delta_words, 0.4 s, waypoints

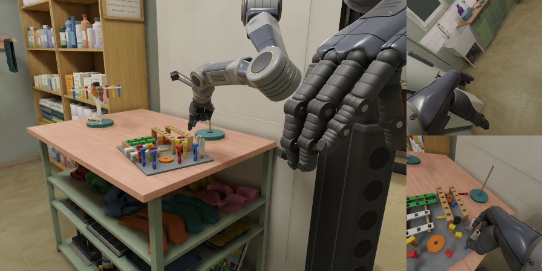R -39 272 1051, -29 95 10, 27 -2 96, 17, tips 15 24 124, 15 69 125, 6 44 74, -10 40 66, -21 39 60. L 135 86 266, 0 100 0, 96 0 27, 96, tips 15 12 123, 21 -106 124, 4 -106 125, -13 -107 122, -28 -104 102. Base. Camera 1215, 0 28 96, 100 0 0

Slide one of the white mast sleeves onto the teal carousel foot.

R right 22 down 33 away 67 cw 18 tipleft 3 close 1t500500500i500500500m500500500r500500501l500500500 L right 0 tipaway 0 B500500500
